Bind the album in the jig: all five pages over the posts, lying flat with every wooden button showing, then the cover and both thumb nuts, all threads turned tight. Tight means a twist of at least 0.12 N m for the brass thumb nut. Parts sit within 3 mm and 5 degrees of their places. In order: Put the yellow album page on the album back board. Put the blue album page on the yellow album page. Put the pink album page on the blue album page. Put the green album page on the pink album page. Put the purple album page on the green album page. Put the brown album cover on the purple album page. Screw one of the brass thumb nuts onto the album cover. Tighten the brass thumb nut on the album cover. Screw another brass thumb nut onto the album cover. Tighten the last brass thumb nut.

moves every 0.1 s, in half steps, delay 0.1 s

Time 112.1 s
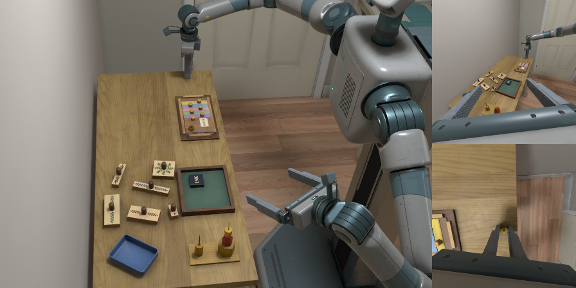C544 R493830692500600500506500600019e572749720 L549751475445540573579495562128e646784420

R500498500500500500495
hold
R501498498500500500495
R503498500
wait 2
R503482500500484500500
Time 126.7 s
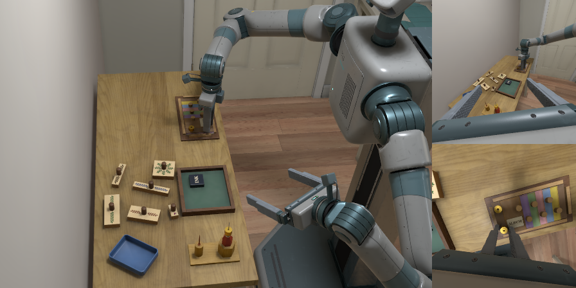C544 R514824608500600501517499599028e539764688 L549751475445540573579495562128e646784419

R502498501499364502500
R502498501499364502500
R502498501500364500500
R502498501500364500500
R502498501500364500500e490472503
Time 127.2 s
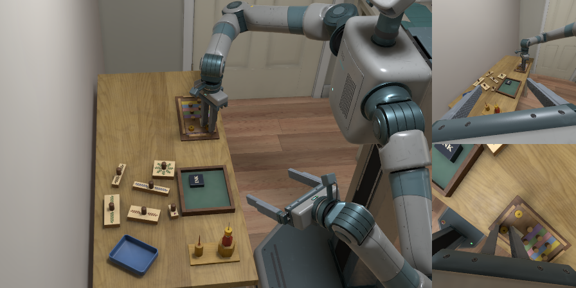C544 R514824608500600500428500569028e538759689 L549751475445540573579495562128e646784419

R502500501500362500500
R502498501500362500500
R502498501500364500500
R502498501500364500500
R502498501500364500500
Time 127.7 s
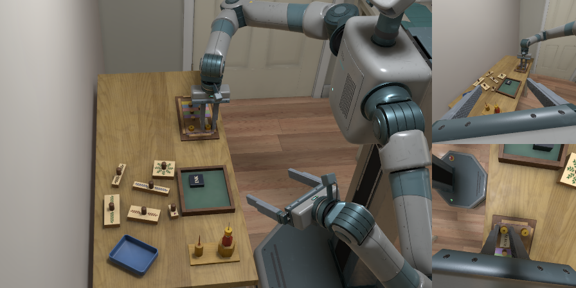C544 R514824608500600500402500479028e536753690 L549751475445540573579495562128e646784419

R502498501500364500500
R503498502500364500500
R502498504500364500500
R502498501500364500500
R502500501500368500495
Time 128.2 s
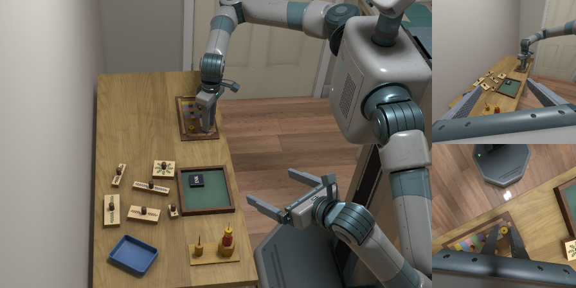C544 R514824608500600500463500407028e535749690 L549751475445540573579495562128e646784419

R502498501500396500500
hold
R502498501500512500495
R502498501500576500500
R502500501500620500495
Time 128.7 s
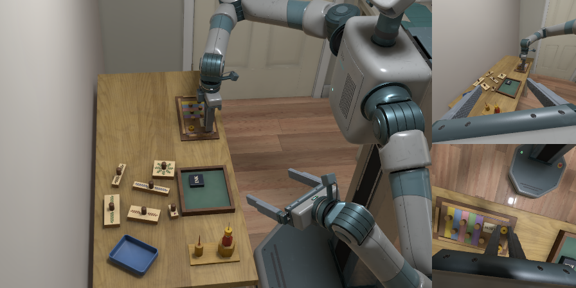C544 R514824608500600500523500403019e534747690 L549751475445540573579495562128e646784419

R502500501500638500500
R502500501500644500500
R502500501500644500505
R502500501500644500500e506520499
R502500501500644500500
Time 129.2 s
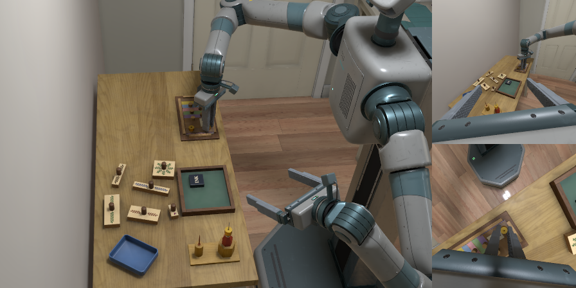C544 R514824608500600500436500423018e536752690 L549751475445540573579495562128e646784419

R502500501500644500500
R502500501500644500500
R502500501500644500500
R502500501500644500500
R503500502499644502500
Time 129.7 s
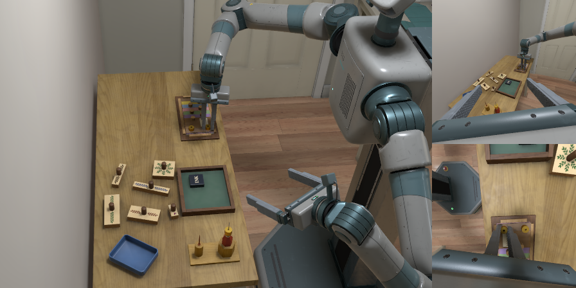C544 R514824608500600500403500525018e537758689 L549751475445540573579495562128e646784419

R503500502499644502500
R503500502499644502500e508522496
R502500501500644500500
R502500501500644500500
R502500501500644500500
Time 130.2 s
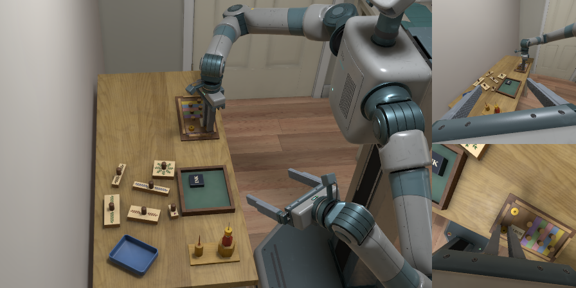C544 R514824608500600500462500593018e539762689 L549751475445540573579495562128e646784419

R502500501500644500500
R502500501500644500500
R502500501500644500500
R502500501500638500500
R502500501500600500500
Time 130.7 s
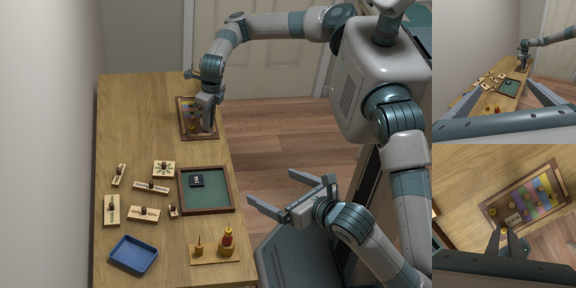C544 R514824608500600500560500580018e541769687 L549751475445540573579495562128e646784419

hold
hold
hold
hold
R502500501500456500510
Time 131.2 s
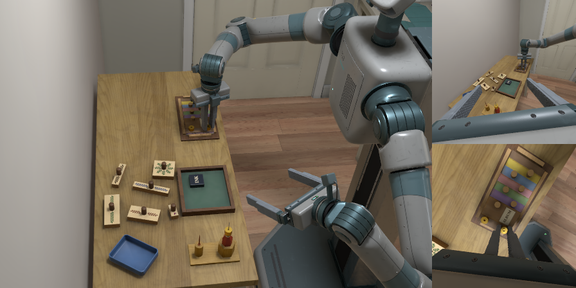C544 R514824608500600501588500547018e542773686 L549751475445540573579495562128e646784419

R502500501500414500500e491474509
R502498501500378500500
R503498502500368500500
R502498501500364500500
R502498501500364500500
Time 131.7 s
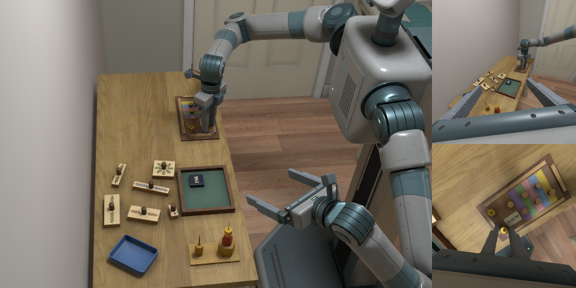C544 R514824608500600501550500587028e541768687 L549751475445540573579495562128e646784420

R502498501498364499500
R502498501498364499500
R502498501498362499500
R500498503500362500500
R500498503500364500500e488468506
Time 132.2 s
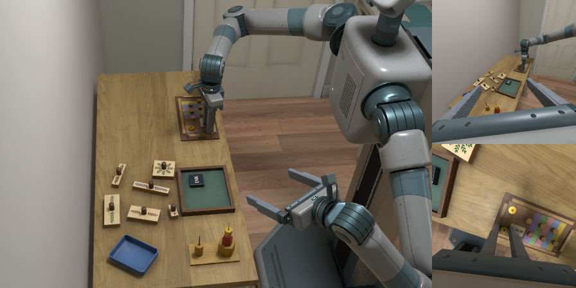C544 R514824608500600500456500590028e539763688 L549751475445540573579495562128e646784420

R502498501500364500500
R502498501500364500500
R502498501500364500500
R503498502500364500500
R502498501500364500500
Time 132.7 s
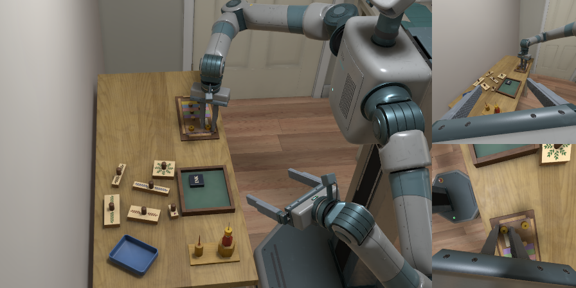C544 R514824608500600500401500513028e537757689 L549751475445540573579495562128e646784419

R502498501500362500500
R502498501500362500500
R502498501500364500500e492472501
R503500502500364500500
R502498501500364500500
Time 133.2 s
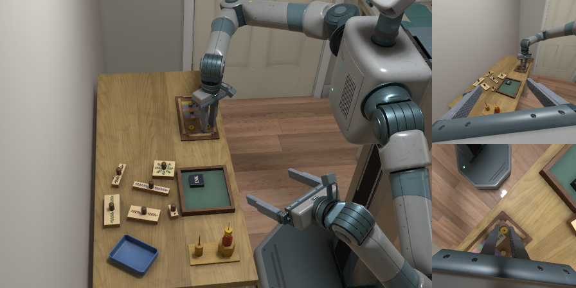C544 R514824608500600500434500425028e536752690 L549751475445540573579495562128e646784419

R502498501501364498500
R502498501501364498500
R502498501500368500495
R502500501500396500500
R502498501500438500495
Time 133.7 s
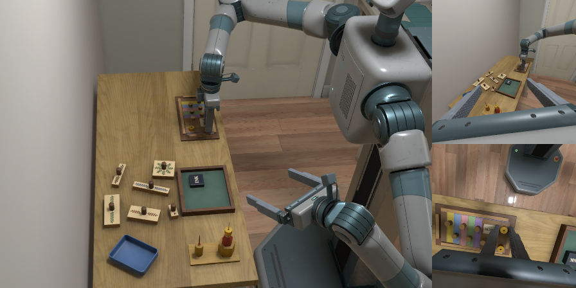C544 R514824608500600500525500403023e534748690 L549751475445540573579495562128e646784420

R502498501500512500500
R502498501500576500495e502506501
R502498501500622500500
R502498501500638500500
R502498501500642500500
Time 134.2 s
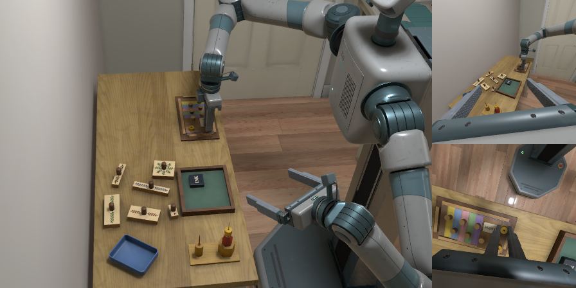C544 R514824608500600500506500400019e534748690 L549751475445540573579495562128e646784420

R502500501499644502500
R502500501499644502500
R502500501499644502500
R502500501500644500500e506520499
R502498501500644500500
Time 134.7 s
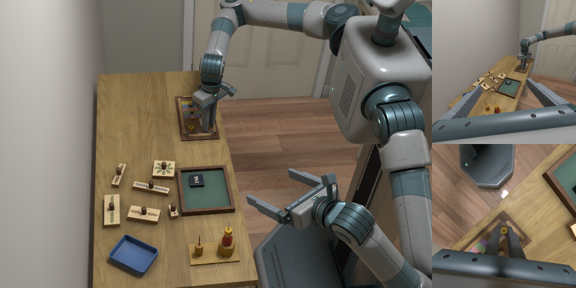C544 R514824608500600500424500435019e536753690 L549751475445540573579495562128e646784420

R502498501500644500500
R503498502499644502500
R503498502499644502500
R503500502499644502500
R502500501500644500500
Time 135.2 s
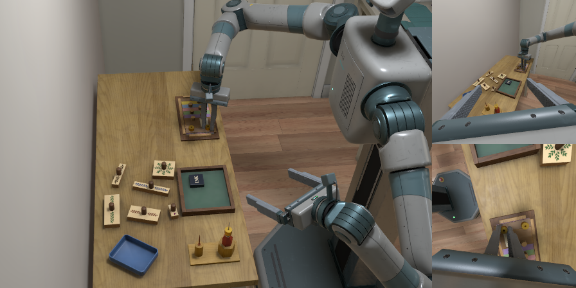C544 R514824608500600500405500532019e537758689 L549751475445540573579495562128e646784420

R502500501500644500500e506526492
R502500501500644500500
R502500501500644500500
R502500501500644500500
R502500501500644500500
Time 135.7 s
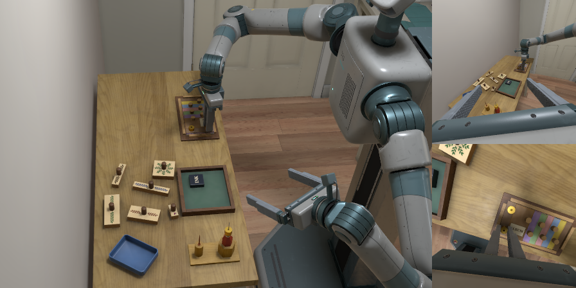C544 R514824608500600500478500598018e539764689 L549751475445540573579495562128e646784420

R502500501500644500500
R502500501500636500500e509528491
R502500501500598500500
R502500501500554500500
hold
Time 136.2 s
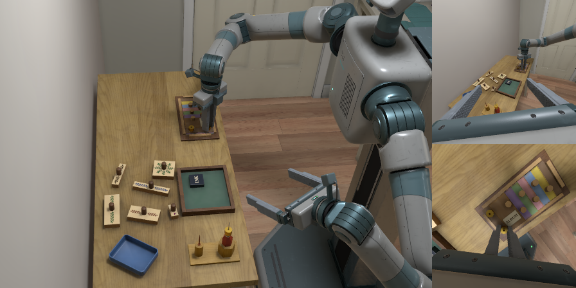C544 R514825608500600500568500573018e542770687 L549751475445540573579495562128e646784419

hold
hold
hold
R502498501500454500510
R502498501500408500500
R502498501500370500500
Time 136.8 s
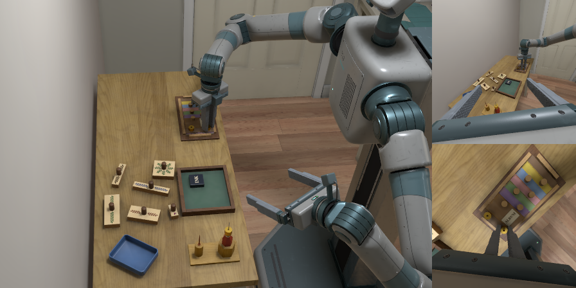C544 R514825608500600500571500570019e542770687 L549751475445540573579495562128e646784419

R502500501500358500500
R502500501500356500500
R502500501500354500500
R502498501500356500500e488466506
R503498502500354500500
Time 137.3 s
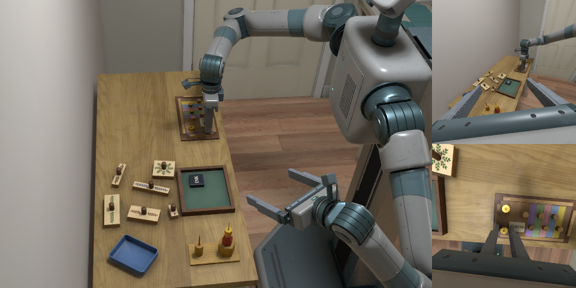C544 R514825608500600500482500598029e539764688 L549751475445540573579495562128e646784419

R502496501500356500500
R502498501500354500500
R502498501500356500500
R502498501500354500500
R503498502500356500500
